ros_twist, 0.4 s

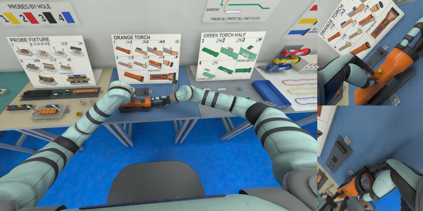R 495 1 854, 1 100 0, 11 0 -99, 51, tips 11 6 104, 18 70 105, 4 69 105. L 493 102 884, 2 0 -100, -100 0 -2, 3, tips 13 -28 105, 13 -52 105, 6 -37 62. Base. Head -4 48. Camera 132 -6 1351, 56 -4 -83, -7 -100 1

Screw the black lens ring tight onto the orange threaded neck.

right_twist: {linear: {x: -0.002, y: 0.002, z: 0.001}, angular: {x: 0.01, y: 2.19, z: -0.02}}
right_gripper: {position: 0.036}
right_thumb: {thumb_x: -0.004, thumb_y: -0.025, thumb_z: 0.004}
right_index: {index_x: 0.000, index_y: 0.015, index_z: 0.001}
right_middle: {middle_x: 0.000, middle_y: 0.005, middle_z: 0.002}
left_twist: {linear: {x: 0.000, y: 0.000, z: 0.000}, angular: {x: 0.00, y: 0.00, z: 0.00}}
left_gripper: {position: 0.000}
left_thumb: {thumb_x: 0.000, thumb_y: 0.000, thumb_z: 0.000}
left_index: {index_x: 0.000, index_y: 0.002, index_z: 0.001}
left_middle: {middle_x: 0.000, middle_y: 0.000, middle_z: 0.000}
cmd_vel: {linear: {x: 0.000, y: 0.000}, angular: {z: 0.000}}
head: {pan: 0.00, tilt: 0.00}
